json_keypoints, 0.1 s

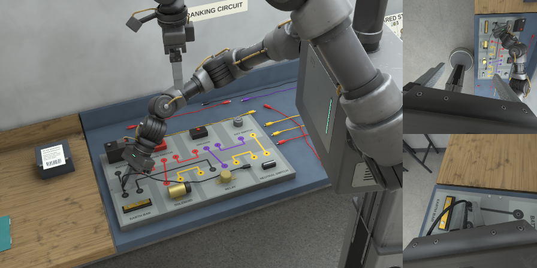R 655 -249 76, 53 37 -76, 57 -82 -1, 13. L 449 -81 590, 0 0 -100, 0 -100 0, 110. Base. Camera 454 837 1135, -4 -78 -63, -99 10 -5
{"right": {"points": [591.7, -293.9, 167.8, 645.4, -235.7, 76.2, 664.1, -262.5, 76.0]}, "left": {"points": [449.5, -81.1, 710.2, 449.4, -146.0, 590.1, 449.4, -16.0, 590.3]}, "base": [0.0, 0.0, 0.000]}

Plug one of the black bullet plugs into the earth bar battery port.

{"right": {"points": [591.6, -293.4, 165.7, 648.8, -240.3, 74.0, 660.4, -256.8, 73.8]}, "left": {"points": [449.8, -80.7, 710.0, 449.7, -145.6, 590.0, 449.7, -15.6, 590.1]}, "base": [-0.1, 0.0, 0.000]}
